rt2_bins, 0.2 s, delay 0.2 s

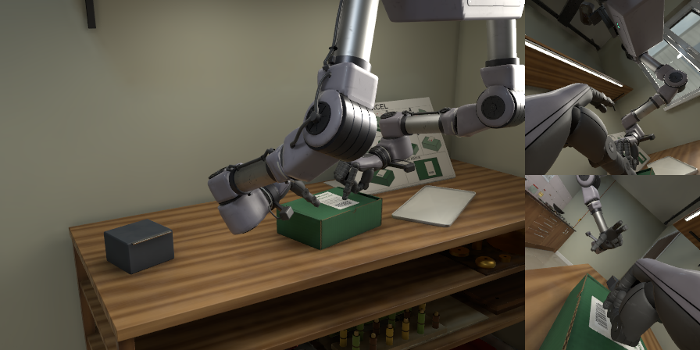R 277 -14 98, 13 57 -81, 5 81 58, 0, tips 21 44 80, 20 47 124, 5 44 74, -11 40 66, -27 37 59. L 207 159 197, -4 -94 -34, -16 34 -93, 96, tips 15 12 123, 26 -106 124, 5 -106 126, -11 -40 66, -27 -38 60. Base. Camera -578 1000 525, 73 -63 -27, -66 -75 -3

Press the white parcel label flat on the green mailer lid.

0 128 128 124 128 128 128 255 128 128 128 128 128 128 128 128 128 128 128 128 128 128 128 128 128 128 128 128 128 0 128 128 128 128 128 128 128 128 128 128 128 128 128 128 128 128 128 128
